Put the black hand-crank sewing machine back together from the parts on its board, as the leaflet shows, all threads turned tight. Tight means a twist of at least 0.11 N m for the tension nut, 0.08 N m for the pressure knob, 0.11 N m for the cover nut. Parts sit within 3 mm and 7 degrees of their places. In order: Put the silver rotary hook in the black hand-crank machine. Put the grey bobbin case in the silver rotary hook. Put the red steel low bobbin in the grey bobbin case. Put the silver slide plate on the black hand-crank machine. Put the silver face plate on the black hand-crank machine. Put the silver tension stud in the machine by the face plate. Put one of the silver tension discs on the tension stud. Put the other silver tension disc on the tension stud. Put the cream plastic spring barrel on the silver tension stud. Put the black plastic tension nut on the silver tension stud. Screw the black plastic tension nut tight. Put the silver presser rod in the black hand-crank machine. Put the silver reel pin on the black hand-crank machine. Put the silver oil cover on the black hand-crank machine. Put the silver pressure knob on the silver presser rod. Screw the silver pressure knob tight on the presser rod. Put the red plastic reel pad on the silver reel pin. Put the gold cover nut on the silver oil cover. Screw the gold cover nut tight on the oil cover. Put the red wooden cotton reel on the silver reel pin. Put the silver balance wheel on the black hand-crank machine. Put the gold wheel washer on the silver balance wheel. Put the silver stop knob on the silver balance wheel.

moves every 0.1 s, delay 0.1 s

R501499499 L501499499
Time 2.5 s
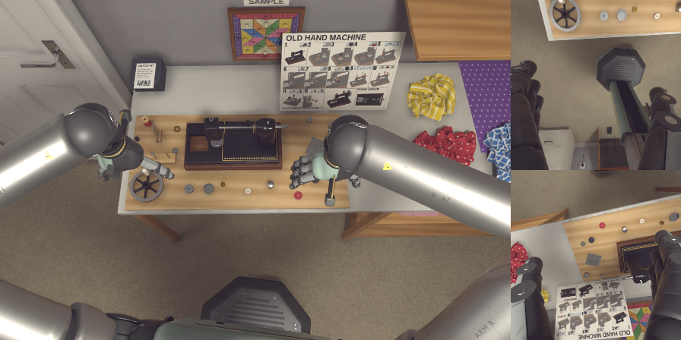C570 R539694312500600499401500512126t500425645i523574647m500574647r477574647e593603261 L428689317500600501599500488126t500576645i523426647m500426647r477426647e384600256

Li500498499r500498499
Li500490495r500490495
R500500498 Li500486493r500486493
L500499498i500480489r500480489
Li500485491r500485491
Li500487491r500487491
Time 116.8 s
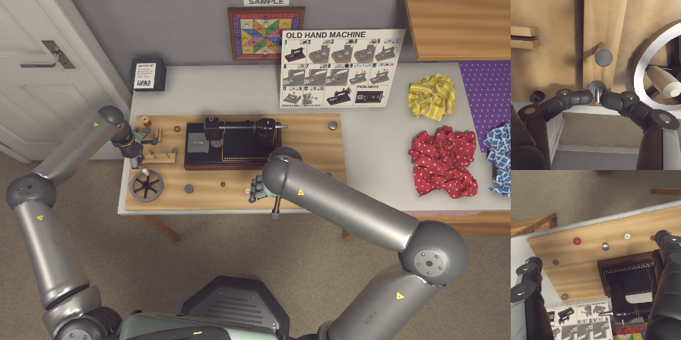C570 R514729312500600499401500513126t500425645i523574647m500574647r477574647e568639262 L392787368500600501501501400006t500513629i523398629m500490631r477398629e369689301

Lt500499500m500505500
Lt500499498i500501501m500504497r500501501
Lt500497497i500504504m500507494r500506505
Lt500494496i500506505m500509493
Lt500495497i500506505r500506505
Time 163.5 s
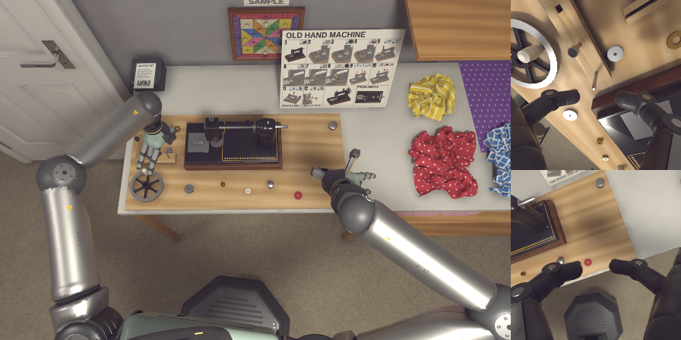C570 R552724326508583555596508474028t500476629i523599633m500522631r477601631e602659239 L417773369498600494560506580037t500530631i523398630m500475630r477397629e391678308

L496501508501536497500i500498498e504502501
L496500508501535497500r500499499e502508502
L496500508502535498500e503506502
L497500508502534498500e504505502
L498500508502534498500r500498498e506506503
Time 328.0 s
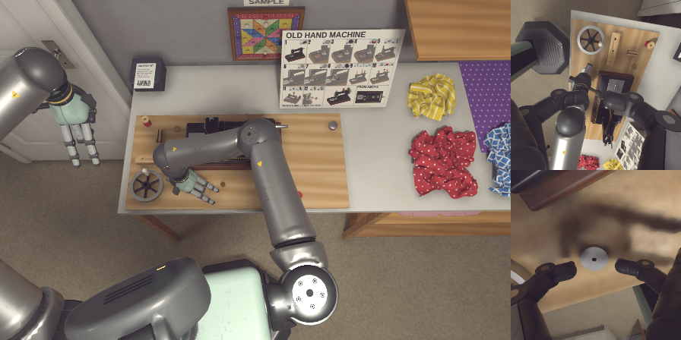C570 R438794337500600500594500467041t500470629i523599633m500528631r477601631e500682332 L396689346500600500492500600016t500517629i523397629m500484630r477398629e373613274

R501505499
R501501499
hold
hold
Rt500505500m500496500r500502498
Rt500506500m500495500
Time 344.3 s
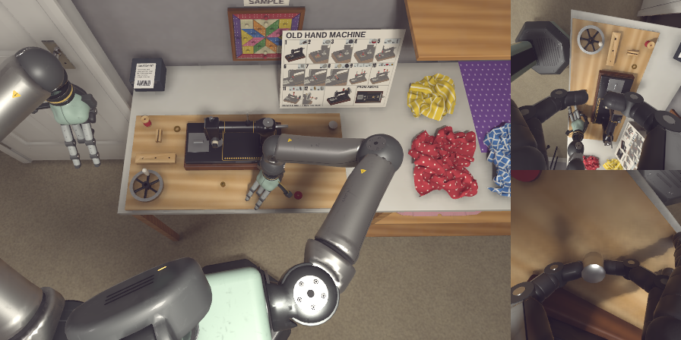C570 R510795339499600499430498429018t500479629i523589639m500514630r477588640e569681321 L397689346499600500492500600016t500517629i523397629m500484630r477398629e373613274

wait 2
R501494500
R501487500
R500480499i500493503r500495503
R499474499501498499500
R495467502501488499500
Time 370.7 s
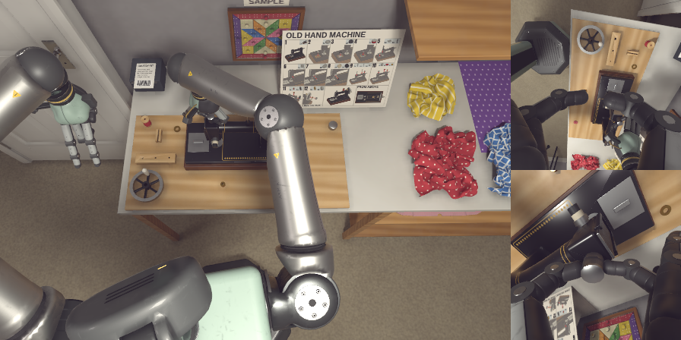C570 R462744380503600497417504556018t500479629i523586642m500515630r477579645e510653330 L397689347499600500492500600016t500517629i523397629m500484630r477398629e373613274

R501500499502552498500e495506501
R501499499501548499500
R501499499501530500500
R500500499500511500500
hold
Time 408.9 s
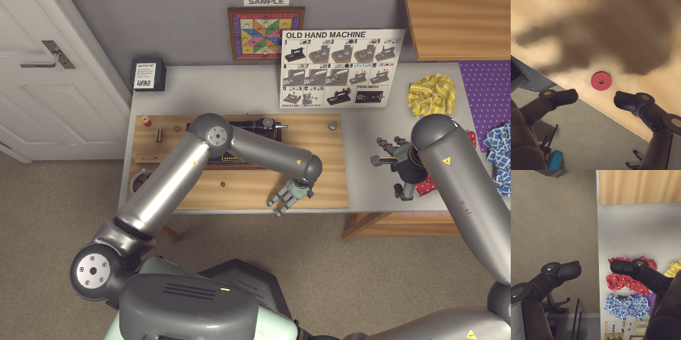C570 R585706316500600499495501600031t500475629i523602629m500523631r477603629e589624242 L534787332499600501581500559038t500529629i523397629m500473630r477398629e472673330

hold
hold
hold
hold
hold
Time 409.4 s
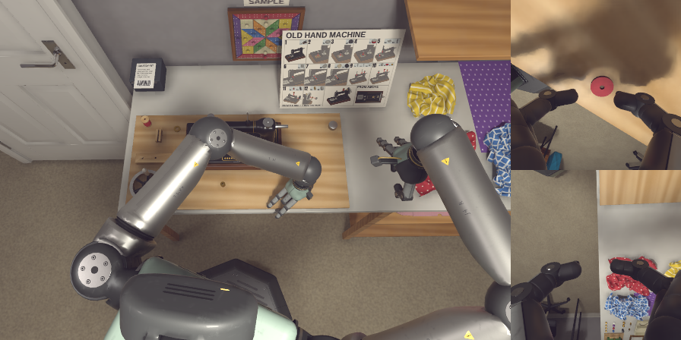C570 R585706316500600499495501600031t500475629i523602629m500523631r477603629e589624241 L534790332500600501581500559038t500529629i523397629m500473630r477398629e472676331

L498499500
L498499501
L498499500
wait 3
L499500500
L500502500
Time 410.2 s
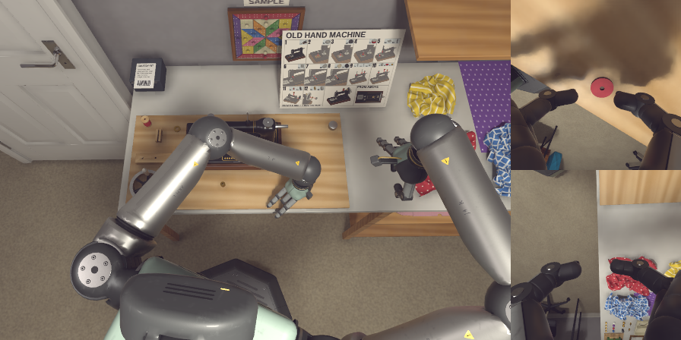C570 R585706316500600499495501600031t500475629i523602629m500523631r477603629e589624242 L533790332500600501581500559038t500529629i523397629m500473630r477398629e471676331

L501503500
L502503499
L502503500
L502504500
L501504500e502511500
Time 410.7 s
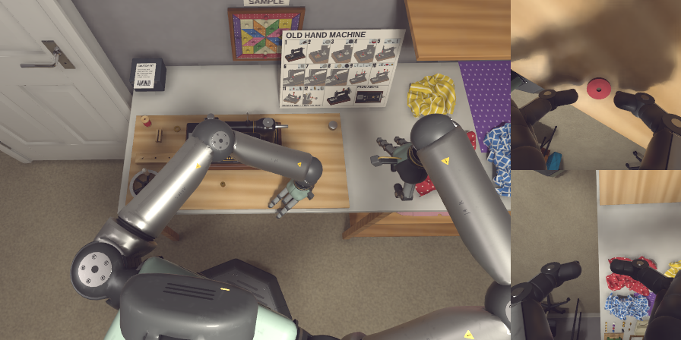C570 R585706316500600499495501600031t500475629i523602629m500523631r477603629e589624242 L535792332500600501581500559038t500529629i523397629m500473630r477398629e473678330

L499504500e500512501
L498504500e500510501
L499503500
L499502499
L499501499
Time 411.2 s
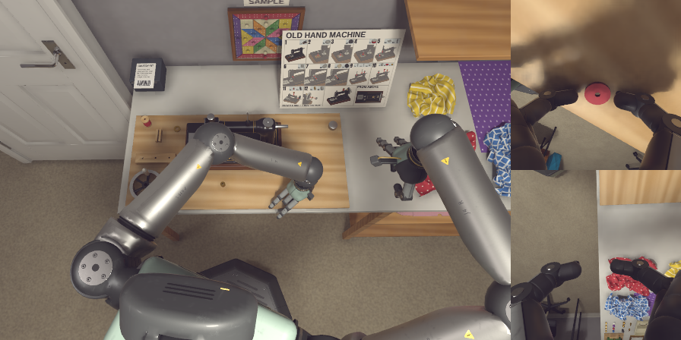C570 R585706316500600499495501600031t500475629i523602629m500523631r477603629e589624242 L535795333500600501581500559038t500529629i523397629m500473630r477398629e473682330

L499502499
L499502500
L499502500
L499499500
hold
hold
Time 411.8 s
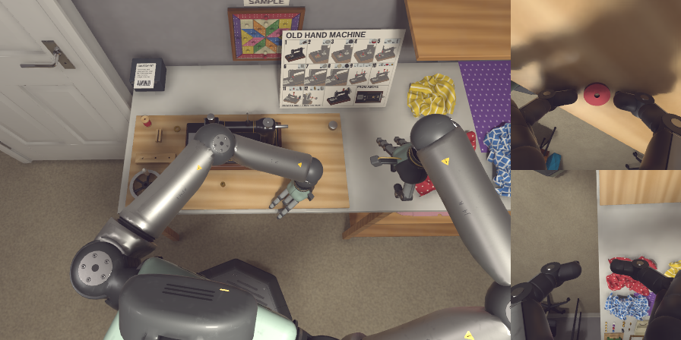C570 R585706316500600499495501600031t500475629i523602629m500523631r477603629e589624242 L535795332500600501581500559038t500528629i523397629m500473630r477398629e473683330

L498499499
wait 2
Lt500498500m500501500
L499499499t500495500m500505500
Lt500495500
Lt500496500m500505500
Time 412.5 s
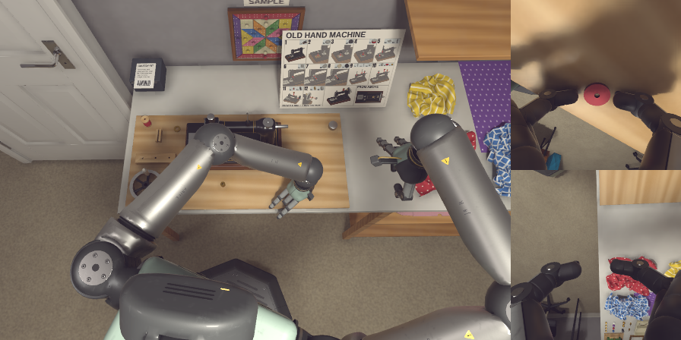C570 R585706316500600499495501600031t500475629i523602629m500523631r477603629e589624242 L535795332500600501581500559035t500527629i523397629m500474630r477398629e473683330

L498499499t500497500m500505500
Lm500505500
Lt500497500m500505501
L499500499t500502500m500500501
Lt500499499i500501501m500503499r500501501
Lt500498498i500503503m500505497r500504503
Lt500496498i500505504m500506497r500505504
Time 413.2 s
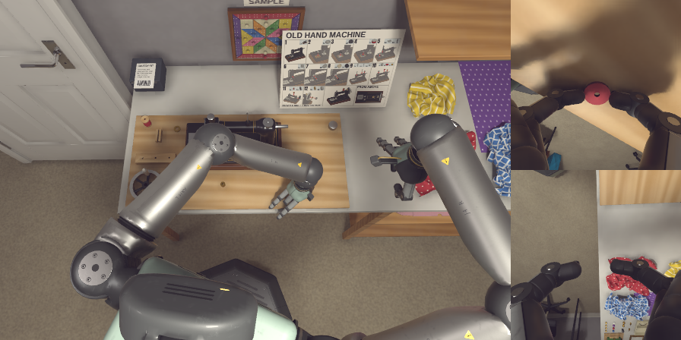C570 R585706316500600499495501600031t500475629i523602629m500523631r477603629e589624242 L535795332500600501581500559025t500524629i523397629m500481631r477398629e473683330

Li500505504r500505504
L499501500t500497499i500504503r500504503
Li500506505r500504503
L499500500i500506505r500504503
hold
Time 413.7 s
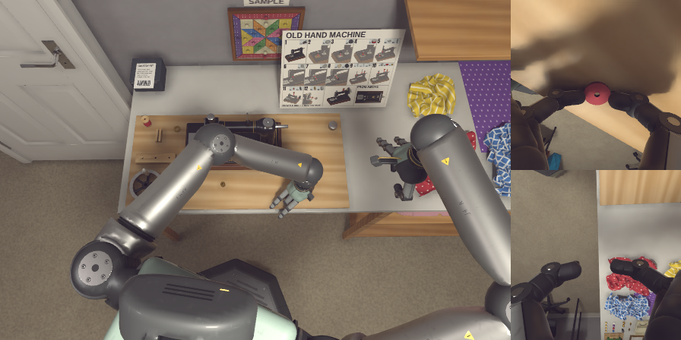C570 R585706316500600499495501600031t500475629i523602629m500523631r477603629e589624242 L535795332499600501581500559024t500523628i523401633m500481630r477405635e473683330

Li500503502r500503503
L499501500r500504503
hold
Li500505504
L499500500i500506505
hold
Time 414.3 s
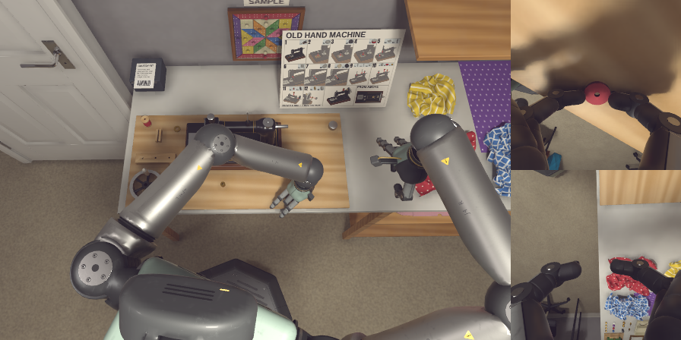C570 R585706316500600499495501600031t500475629i523602629m500523631r477603629e589624242 L535795332499600501581500559024t500523628i523402633m500481630r477410639e473683330

Li500503502
hold
hold
L499501500
Lt500496499i500502502m500507497r500502501
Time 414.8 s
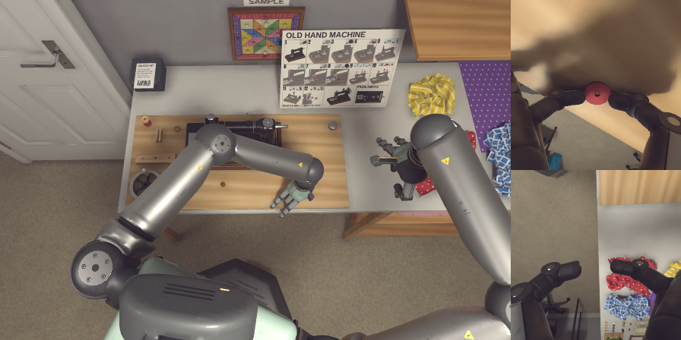C570 R585706316500600499495501600031t500475629i523602629m500523631r477603629e589624242 L535795332499600501581501559024t500523629i523404634m500481630r477410639e473683330

Li500503502m500508497r500504502
Lt500495498i500504503m500509496r500505503
Li500505504m500510496r500506503
Lt500494498i500506504r500506503
L499501500i500506505r500506503
L499497500
L499491500
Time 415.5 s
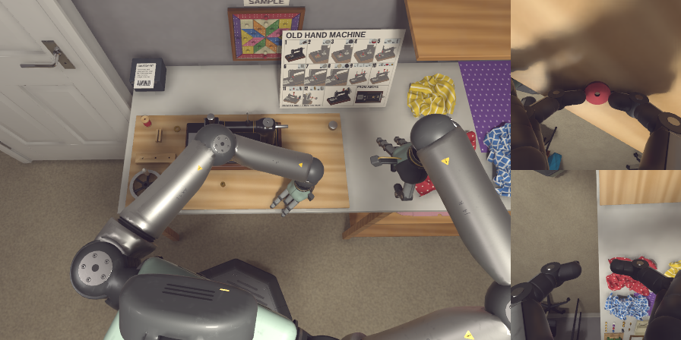C570 R585706316500600499495501600031t500475629i523602629m500523631r477603629e589624242 L535795332499600501581501559023t500523629i523404634m500482630r477419643e473683330

L499484500
L499479499i500505503r500502501
L495473502
L486467511500497499500
L478464521500495499500i500504502
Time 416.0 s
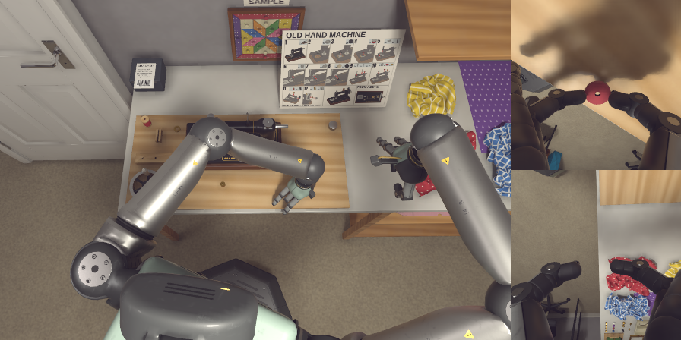C570 R585706316500600499495501600031t500475629i523602629m500523631r477603629e589624242 L535786333500600501581500559023t500523629i523412641m500482630r477422645e471676332

L471460528500495500500
L469457531500495500500i500504502
L468456532501494500500i500504502
L469455531501493500500
L470454531500493500500i500504502e473473502
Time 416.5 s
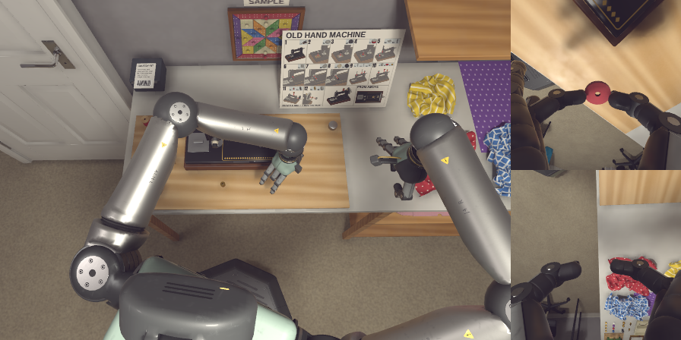C570 R585706316500600499495501600031t500475629i523602629m500523631r477603629e589624242 L521765347501600502575498567023t500523629i523417643m500482630r477422645e453662339

L471454531500492501500e476473499
L471454530501491501500e478475497
L471454528501490501500
L470452528500489500500e481474493
L471454525500490500500e485471489
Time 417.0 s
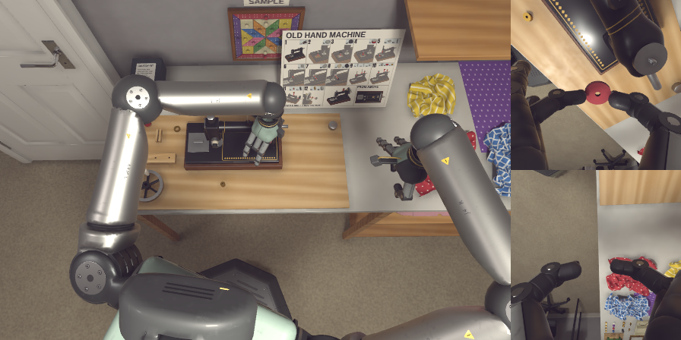C570 R585706316500600499495501600031t500475629i523602629m500523631r477603629e589624241 L505740364500600503563497578023t500523629i523420645m500482630r477422645e437647339

L471456523500490500500e487475489
L477469517500492500500
L486490510500495500500
L493505505500497501500
hold
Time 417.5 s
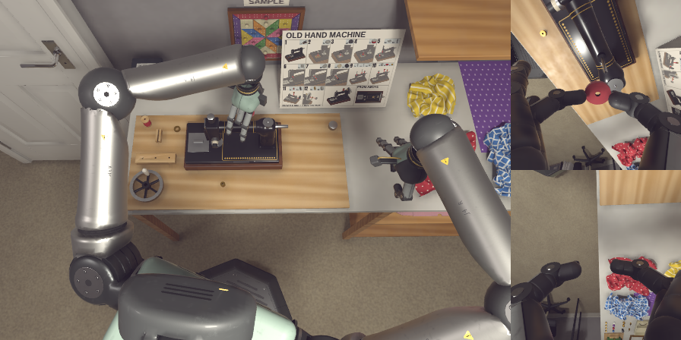C570 R585706316500600499495501600031t500475629i523602629m500523631r477603629e589624241 L493722375501600503550497587023t500523629i523421645m500482630r477422645e429637335

hold
hold
hold
hold
hold
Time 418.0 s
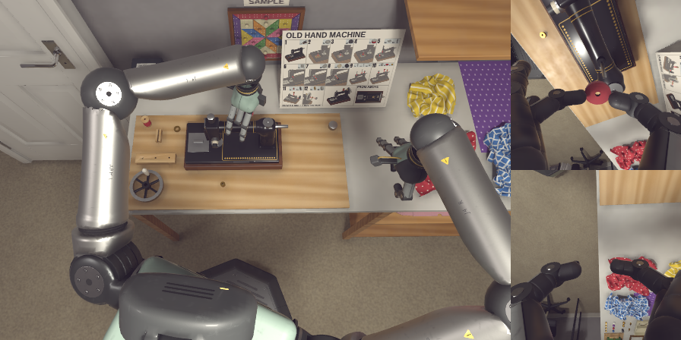C570 R585706316500600499495501600031t500475629i523602629m500523631r477603629e589624241 L492724375500600503549497587023t500523629i523421645m500482630r477422645e429638335

L499501501501500500500
L498503502
L498503502
L498503503
L498503503
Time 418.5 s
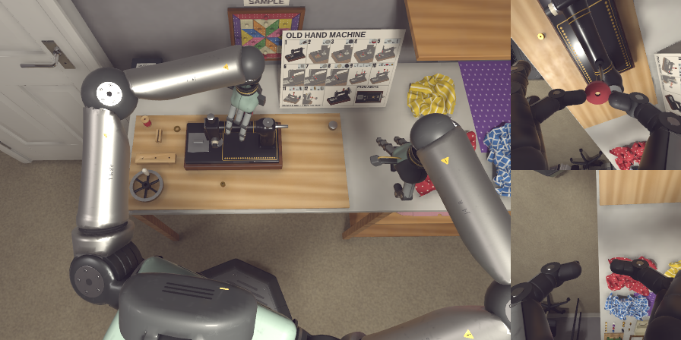C570 R585706316500600499495501600031t500475629i523602629m500523631r477603629e589624242 L492725376500600504549497587023t500523629i523421645m500482630r477422645e429638336

L498504503501500500500
L498504502
L498504501
L498503500
L498503500
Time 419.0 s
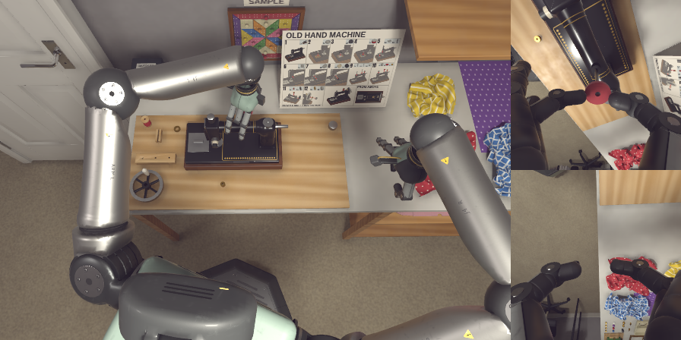C570 R585706316500600499495501600031t500475629i523602629m500523631r477603629e589624241 L492727378500600505549496587023t500523629i523421645m500482630r477422645e430640336

L499503499
L499502499
L499502499
L499502499
L499502498
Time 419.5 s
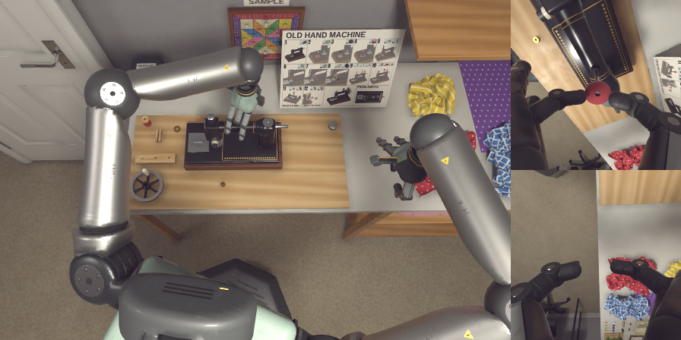C570 R585706316500600499495501600031t500475629i523602629m500523631r477603629e589624241 L492729378500600505549496587023t500523629i523421645m500482630r477422645e429641337

L499503498
L499504499
L499504499
L499504499
L499505499
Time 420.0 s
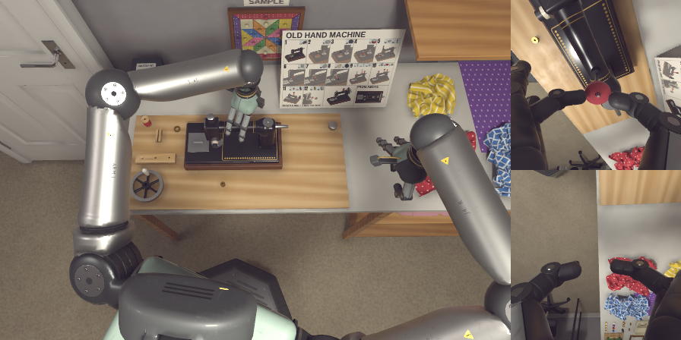C570 R585706316500600499495501600031t500475629i523602629m500523631r477603629e589624241 L492731378500600505549496587023t500523629i523421645m500482630r477422645e429642337

L499505499
L499505499
L499505499
L499505499
L499505499
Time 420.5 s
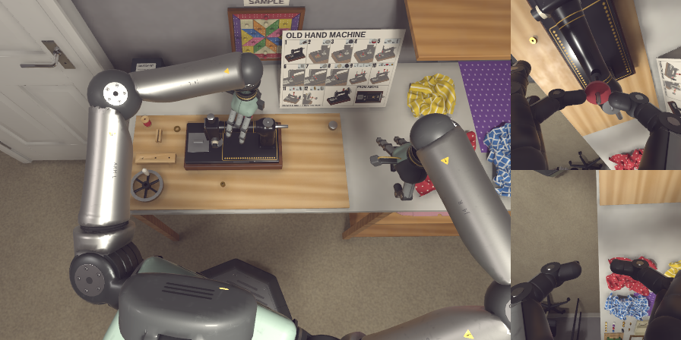C570 R585706316500600499495501600031t500475629i523602629m500523631r477603629e589624241 L492734378500600505549496587023t500523629i523421645m500482630r477422645e429643338

L499504499
L499504499
L499505499
L499505499
L499505499
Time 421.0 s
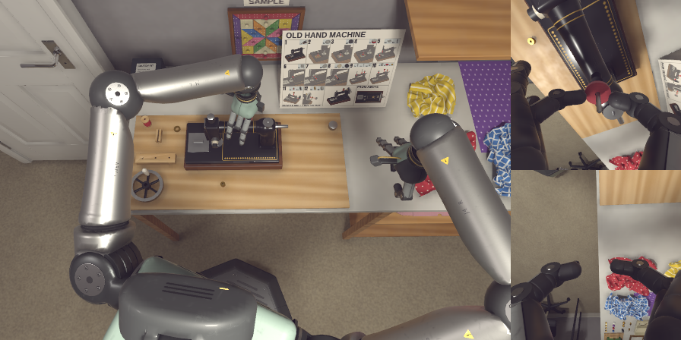C570 R585706316500600499495501600031t500475629i523602629m500523631r477603629e589624241 L492737378500600505549496587023t500523629i523421645m500482630r477422645e429645339

L499505499
L499505499
L499505499
L499505499
L499505499
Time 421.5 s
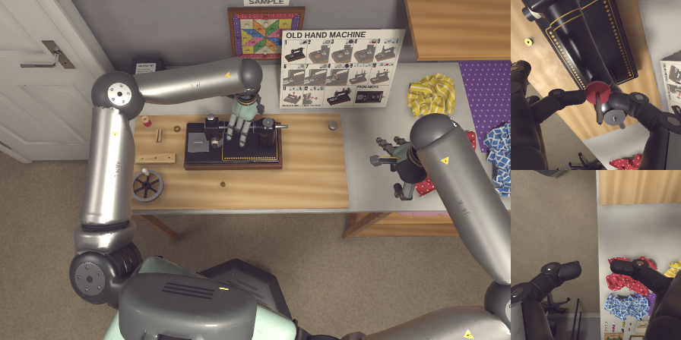C570 R585706316500600499495501600031t500475629i523602629m500523631r477603629e589624241 L492740379500600505549496587023t500523629i523421645m500482630r477422645e430647340

L499504498
L499503498
L499503499
L499502499
L499502499
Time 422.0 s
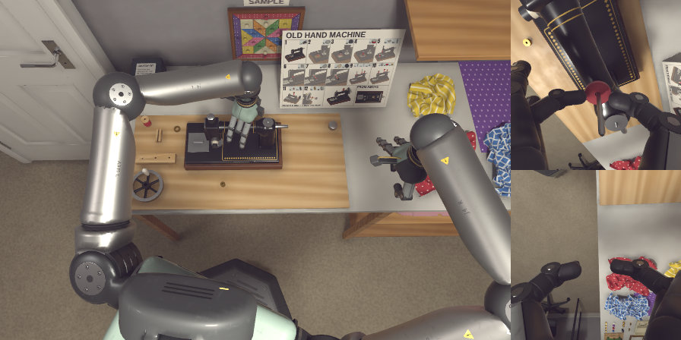C570 R585706316500600499495501600031t500475629i523602629m500523631r477603629e589624241 L491743378499600505549496587023t500523629i523421645m500482630r477422645e430648340

L500502499
L500502499
L499499499
hold
hold
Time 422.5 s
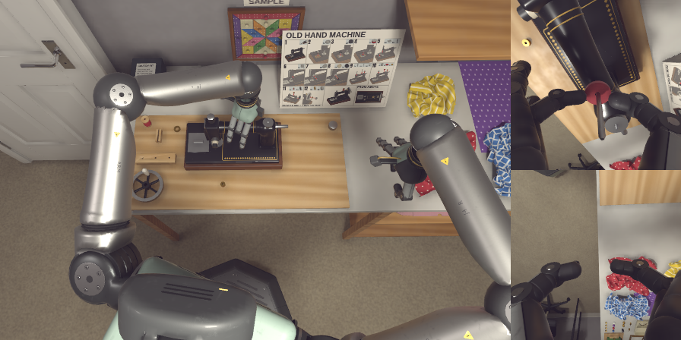C570 R585706316500600499495501600031t500475629i523602629m500523631r477603629e589624242 L491743378500600505549496587023t500523629i523421645m500482630r477422645e430649340

hold
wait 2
Lt500497498m500505498
Lt500500499m500501500
Lt500501500m500499500
Lt500501500
